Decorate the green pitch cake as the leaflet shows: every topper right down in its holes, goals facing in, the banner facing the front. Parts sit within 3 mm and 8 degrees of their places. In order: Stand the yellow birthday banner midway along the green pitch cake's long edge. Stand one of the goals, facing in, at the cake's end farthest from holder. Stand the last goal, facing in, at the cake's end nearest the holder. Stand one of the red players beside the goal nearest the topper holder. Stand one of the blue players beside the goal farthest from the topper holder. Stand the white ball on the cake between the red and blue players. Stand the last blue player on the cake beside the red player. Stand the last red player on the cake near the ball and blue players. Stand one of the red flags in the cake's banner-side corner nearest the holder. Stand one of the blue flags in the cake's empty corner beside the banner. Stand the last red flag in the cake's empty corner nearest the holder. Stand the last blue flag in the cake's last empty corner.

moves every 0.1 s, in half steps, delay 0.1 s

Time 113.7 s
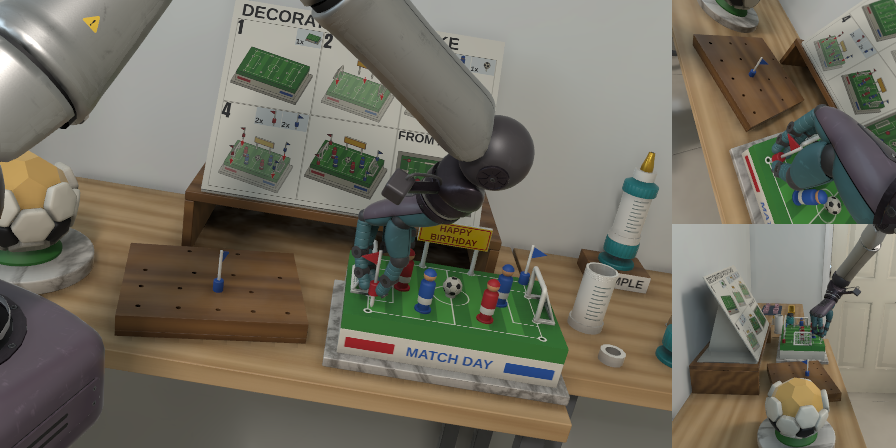C523 R527606452498600500440499580007t514534624i523555626m506557625r490542559l479540554e480500415

R497498499501502502500
R497500502499504503500
R497500502498506504500
R496502505497506502500
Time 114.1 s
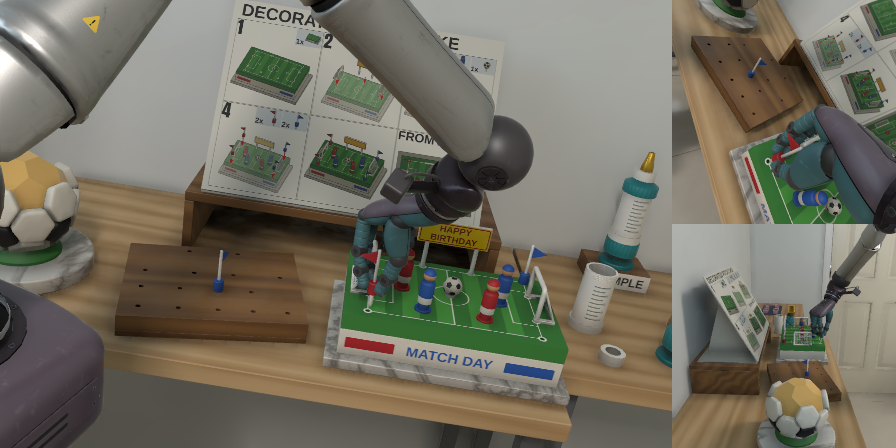C523 R526606452497600499441499581007t514534624i523555626m506557625r490542559l479540554e480500415

R497502502497504502500
R498506501
R499510498
R499514498
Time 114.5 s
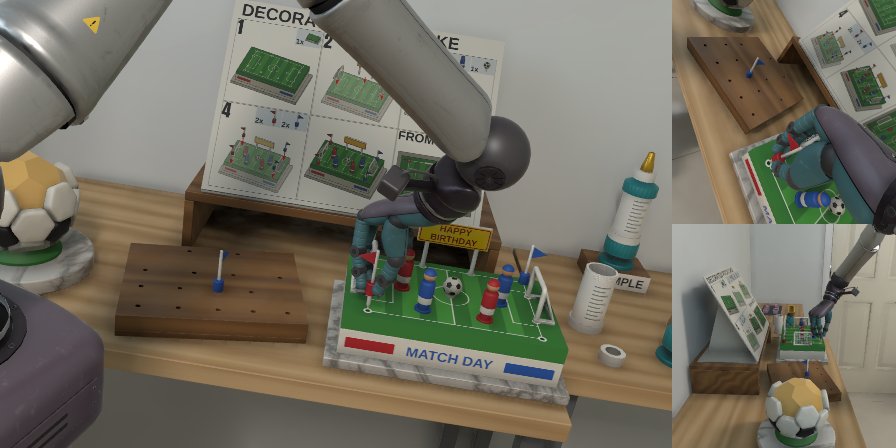C523 R526607453496600498443500582007t514534624i523555626m506557625r490542559l479540554e480501416

R499514498
R499514498
R499514498
R499514498
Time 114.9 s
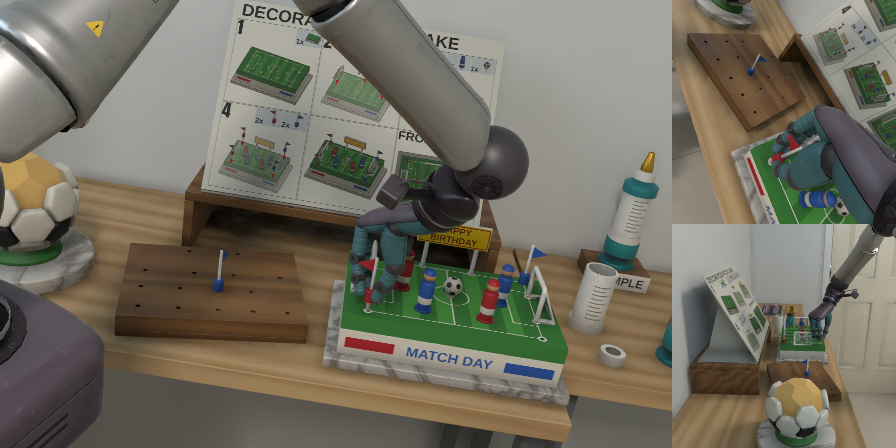C523 R526609453496600498443499582007t514534624i523555626m506557625r490542559l479540554e481503417

R499514498
R499514498
R499512498
R499508498
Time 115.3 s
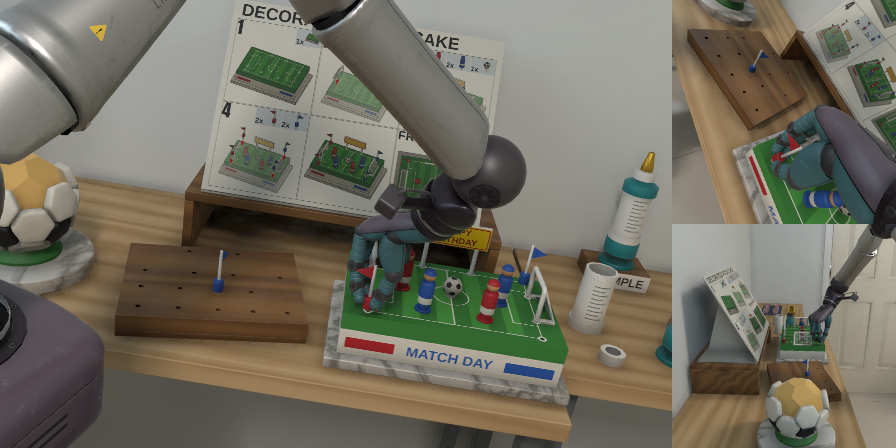C523 R526612453496600498443500582007t514534624i523555626m506557625r490542559l479540554e482504417

R499504498
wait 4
R497502499
hold
hold
R499500498t500503499i500498499m500499499
R499498498t501500500i500501500m500500501
R499496498t500498500i500503500m500502500
R499490498t500496500i500505500m500505500
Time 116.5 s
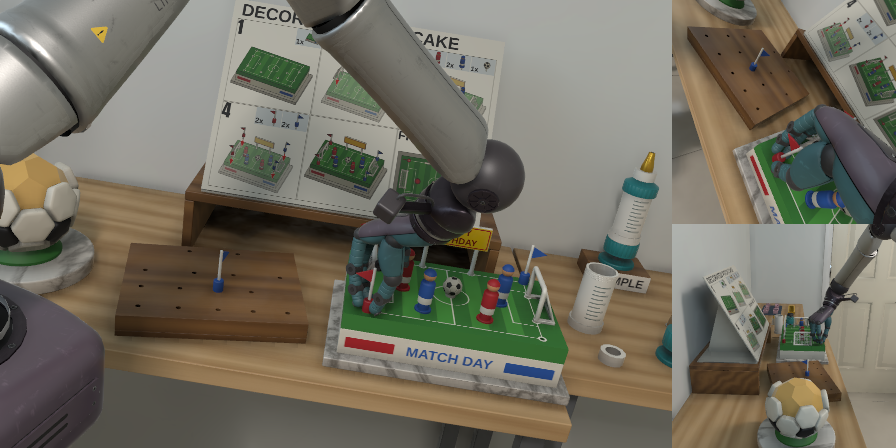C523 R526612453496600498443500582009t514533624i524557626m506558625r490542559l479540554e482504417

R499468498t500490500i501513500m500511500r500499502l500500502
R497442499t501490500i500513500m500512500r500498503l500500503
R489412501t501493500r500499505
R474400508l500500503
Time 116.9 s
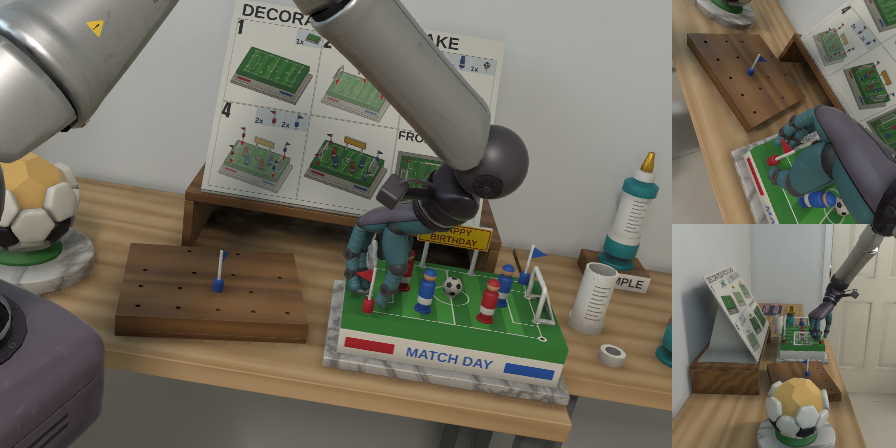C523 R525603453496600498443499582032t515523624i524570625m506570625r491540563l479540556e479500416

R441424522r500500502
R406462537r500500502
R380496547500498500500l500499501
R371508552e431466500
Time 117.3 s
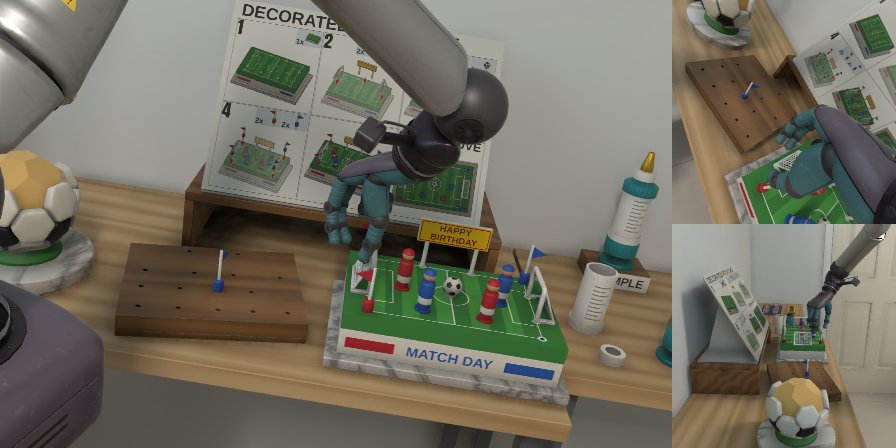C523 R510596459496600498442500582033t515522624i524571625m506571625r491540566l479540559e468492414

R368514552l500499501
R368516552502498499500
R372526550
R381538545
